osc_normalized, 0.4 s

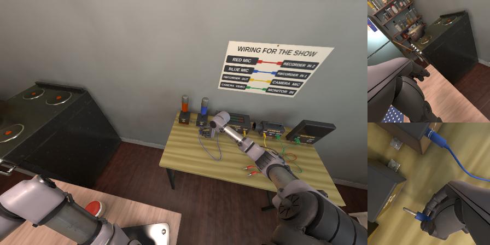R 506 -539 52, 75 39 -53, -47 -25 -85, 8, tips 15 35 124, 21 59 125, 5 58 125, -12 43 56, -28 40 50. L 586 204 310, 9 -4 -100, -93 -36 -7, 96, tips 15 12 123, 26 -105 124, 5 -106 125, -16 -106 122, -40 -102 103. Base. Head -46 49. Camera 215 -56 780, 46 -47 -75, -72 -70 0

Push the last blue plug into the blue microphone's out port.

[0.086, -0.128, -0.031, 0.044, 0.033, -0.028, 1.00, 0.000, 0.000, 0.000, 0.000, 0.000, 0.000, 0.000, 0.000, 0.000, 0.000, 0.000, 0.000, 0.000, 0.000, 0.000, 0.000, 0.000, 0.000, 0.000, 0.000, 0.000, -1.00, 0.000, 0.000, 0.000, 0.000, 0.000, 0.000, 0.000, 0.000, 0.000, 0.000, 0.000, 0.000, 0.000, 0.000, 0.000, 0.000, 0.000, 0.000, 0.000, 0.000]
